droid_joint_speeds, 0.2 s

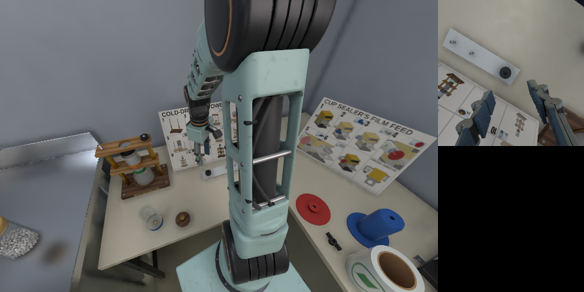R joints 18 13 11 121 -3 47 -44, 413 -61 154, -1 0 -100, -61 79 1, 56. Torso joints 281. Base. Camera -10 96 669, 61 -34 -71, -48 -88 0

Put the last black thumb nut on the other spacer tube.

[0.50, 0.29, 0.43, 0.20, -0.26, -0.44, -1.71, 0.59, -0.001, 0.000, 0.000, 0.00]
